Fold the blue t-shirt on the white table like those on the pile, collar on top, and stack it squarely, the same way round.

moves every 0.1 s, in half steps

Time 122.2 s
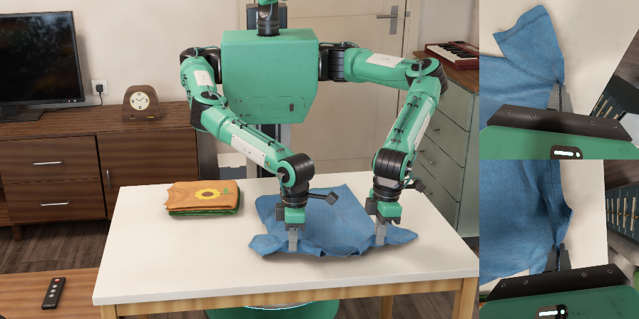C523 R529694561497600500499500400004e476623636 L585693566493600499509500400003e631607645

R485502480498492502500 L495502485499504496500
R493502479 L501502482
R498500490 L500500488
R498498502500500500500
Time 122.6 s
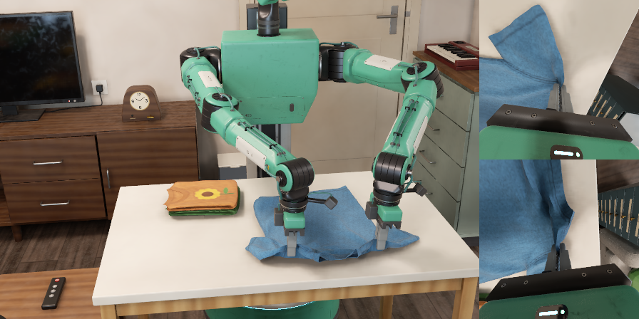C523 R528694557496600500501500400004e484625638 L585694562494600500508500400003e627609643

hold
L498496502
hold
hold
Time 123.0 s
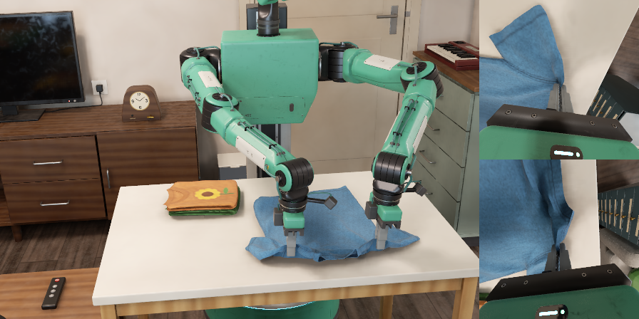C523 R528694557496600500501500400004e484625638 L585694562494600499508500400003e627609643

hold
R497496505
hold
hold
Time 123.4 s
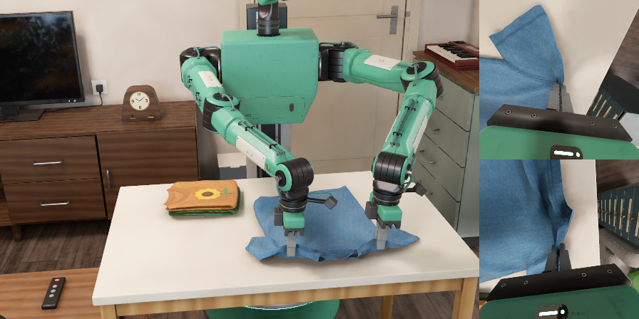C523 R528694557496600500501500400004e485625638 L585694562494600499508500400003e627609643

hold
hold
R497496509
R496496511
hold
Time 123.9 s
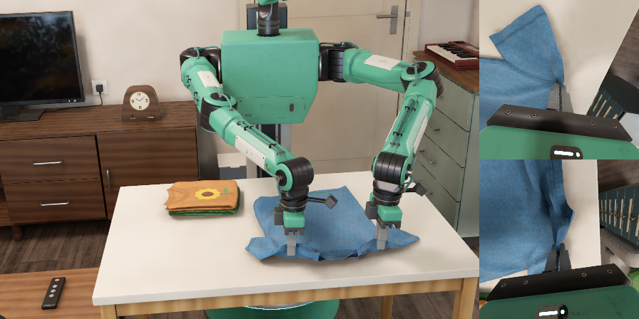C523 R528694557496600500501500400004e483625638 L585694562494600499508500400003e627609643

hold
hold
hold
R497498505500500498514 L498496500500500500515
R496498503500500498531 L498496498500500500532
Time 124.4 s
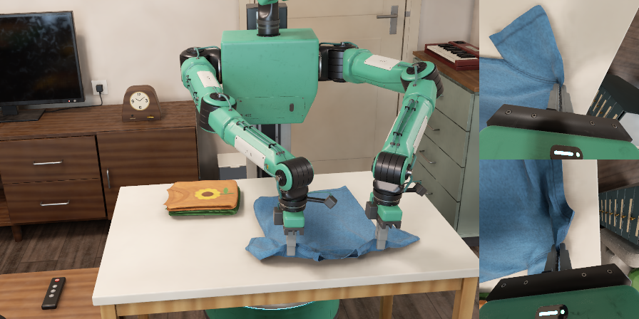C523 R528694557496600500501500400014e482625637 L585694562494600499508500400004e627609643

R496496503 L497496496
R498496502 L500496498500500498500
L500496500
hold
